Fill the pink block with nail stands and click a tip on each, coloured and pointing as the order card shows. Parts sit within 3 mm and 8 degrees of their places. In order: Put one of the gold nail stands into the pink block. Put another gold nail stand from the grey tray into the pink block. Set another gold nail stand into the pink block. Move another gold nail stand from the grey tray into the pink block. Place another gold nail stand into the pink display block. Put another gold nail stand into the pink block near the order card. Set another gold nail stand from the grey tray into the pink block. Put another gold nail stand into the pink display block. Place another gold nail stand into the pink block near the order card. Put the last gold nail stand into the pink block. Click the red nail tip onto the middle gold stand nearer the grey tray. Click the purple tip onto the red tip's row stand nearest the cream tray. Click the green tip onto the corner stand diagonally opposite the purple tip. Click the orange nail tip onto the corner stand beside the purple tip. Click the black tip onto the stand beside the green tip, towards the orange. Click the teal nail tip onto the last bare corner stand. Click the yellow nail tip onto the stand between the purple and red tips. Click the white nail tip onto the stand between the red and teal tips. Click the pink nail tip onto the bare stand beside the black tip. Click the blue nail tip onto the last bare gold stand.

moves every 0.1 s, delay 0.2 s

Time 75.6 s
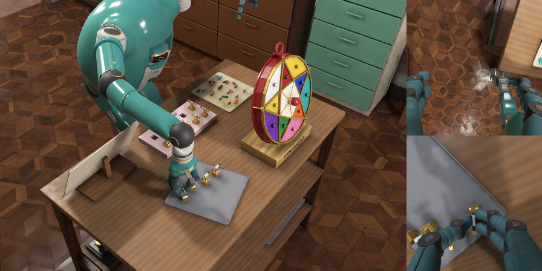C543 R488757466500600500410500457002t500489646i512508647m488508647e433694517 L552718694501600500450501413126t500575645i512426647m488426647e520680759

Rt500509496i500495497m500494497
hold
Ri500494498
R500499500
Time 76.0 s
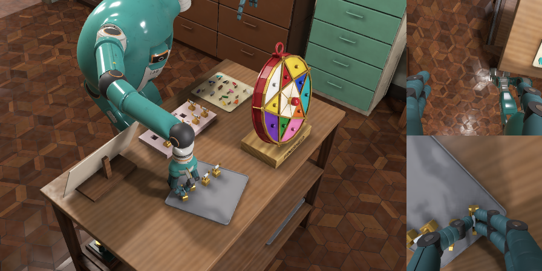C543 R488757466500600500410500457000t500490645i512508646m488508646e433694517 L552718695501600500450501413126t500575645i512426647m488426647e520680759

R500492501500499500500
R500483505499498500500
R499475514499497500500
R498469524500496500500
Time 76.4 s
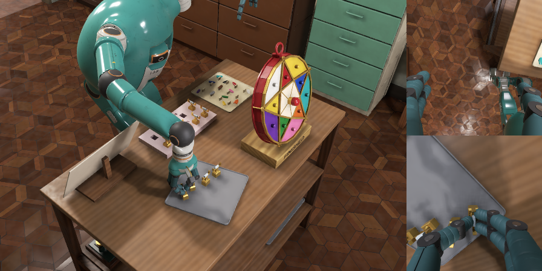C543 R488752468500600500411500455000t500491645i512508646m488508646e432692517 L552718694501600500450501413126t500575645i512426647m488426647e520680759

R498468537500494500500
R497471548500493500500
R496476554500494500500
R496480558501494500500e478486503
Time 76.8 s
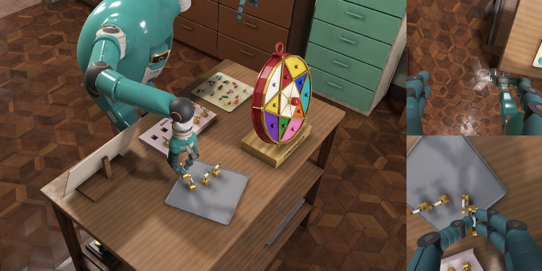C543 R487739485500600499415500447000t500491645i512508646m488508646e420685517 L552718694501600500450500413126t500575645i512426647m488426647e520680759

R497486559501493501500
R497489559501493501500
R497493560501493500500
R496496561501494500500
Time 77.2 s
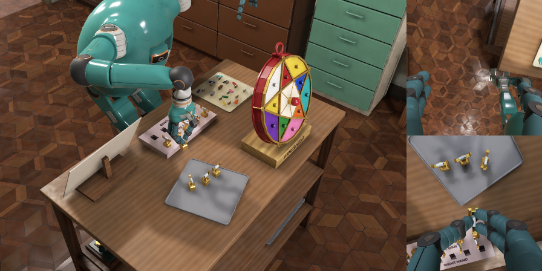C543 R486733511500600499421500439000t500491645i512508646m488508646e412680518 L552718695501600500450500413126t500575645i512426647m488426647e520680759

R497499561501494500500
R497502561501493500500
R497506560501493501500
R498510559501493501500e517494501
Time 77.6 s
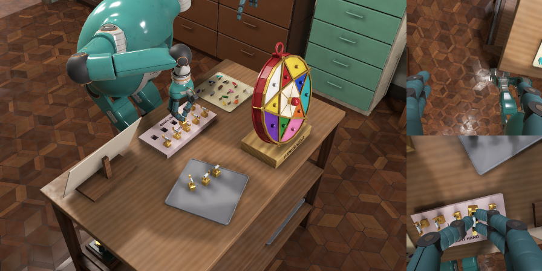C543 R485733535501600499426500432000t500491645i512508646m488508646e411679519 L552718695501600500450501413126t500575645i512426647m488426647e520680759

R498517555501493500500e521495502
R497523550501493500500e524500501
R498527537501494500500e522503500
R499527523501496500500
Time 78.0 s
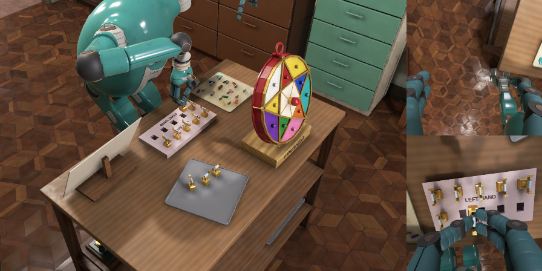C543 R484741561500600499435500424000t500491645i512508646m488508646e421678519 L552718695501600500450501413126t500575645i512426647m488426647e521680759

R499521512501498500500
R500514504
R500506500500499500500
R500502500
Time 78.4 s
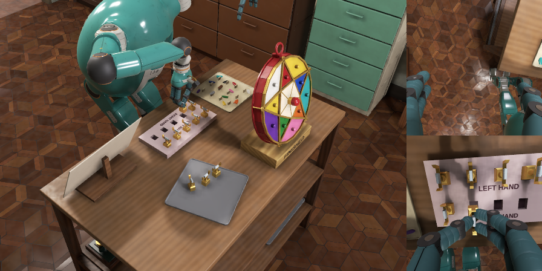C543 R484750566500600500437500422000t500491645i512508646m488508646e426680519 L552718694501600500450501413126t500575645i512426647m488426647e520679759

hold
hold
R500503500498500501500
R500506499496499502500
R500507500497499502500
